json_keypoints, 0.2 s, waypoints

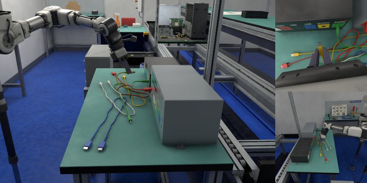R 762 122 84, 40 7 -91, 18 -98 0, 14. Base. Camera 733 -1011 428, 6 93 -37, 100 -6 2
{"arm": {"points": [714.0, 113.5, 193.5, 759.1, 138.7, 83.9, 765.2, 105.4, 83.9]}, "base": [0.0, 0.0, 0.000]}

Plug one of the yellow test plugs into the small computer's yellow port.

{"arm": {"points": [724.4, 112.1, 182.0, 772.9, 124.4, 72.5, 773.8, 104.1, 72.5]}}
